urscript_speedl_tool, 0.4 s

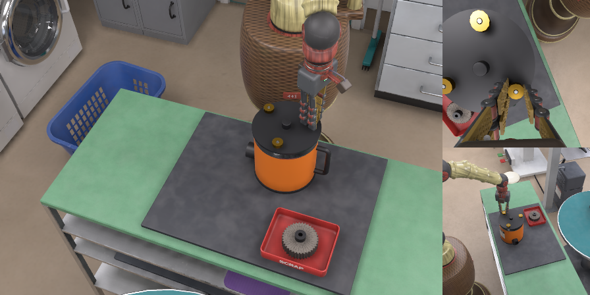R 164 1046 935, 0 100 0, 71 0 70, 25. Base. Camera 2124, -5 78 63, 100 7 0

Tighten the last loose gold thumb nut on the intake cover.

speedl(in_tool([-0.001, 0.002, 0.004, 0.01, -0.02, 0.04]), a=5)
rq_move(255)
set_base([0.000, 0.000, 0.000])
